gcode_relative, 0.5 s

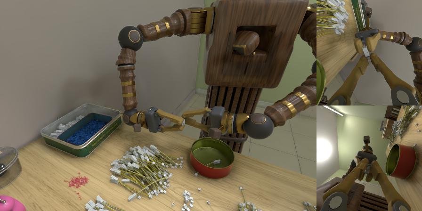R 447 -267 881, 34 92 18, 0 19 -98, 8. L 416 -243 887, -35 -92 -20, 4 -22 97, 6. Camera 887 -258 1204, -85 -15 -50, -17 99 -1

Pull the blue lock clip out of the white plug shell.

T1 G91 G1 X0.0 Y0.0 Z0.0 A0.0 B0.0 C0.0 S4.6
T2 G91 G1 X4.7 Y0.8 Z-0.6 A-1.8 B-2.6 C-0.4 S16.0
